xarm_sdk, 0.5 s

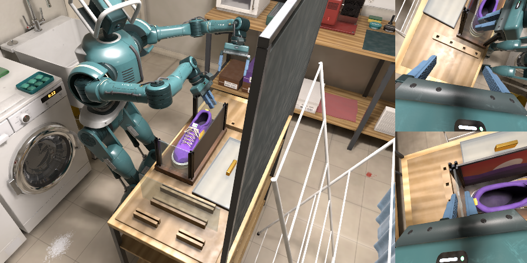R 490 13 165, 59 -11 -80, -19 -98 0, 18. L 539 177 250, -1 -50 -86, -100 0 1, 110. Base. Camera 705 -1061 1028, -18 70 -69, 96 27 2
right.set_servo_cartesian([489.5, 13.0, 164.6, -179.8, -36.7, -10.8])
right.set_gripper_position(142)
left.set_servo_cartesian([538.9, 176.8, 249.8, 179.1, -30.2, -89.6])
left.set_gripper_position(847)
base.move(0.0, 0.0, 0.0)

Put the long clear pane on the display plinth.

right.set_servo_cartesian([485.5, 11.3, 198.3, -179.8, -36.6, -10.8])
right.set_gripper_position(281)
left.set_servo_cartesian([539.0, 176.7, 249.9, 179.0, -30.2, -89.5])
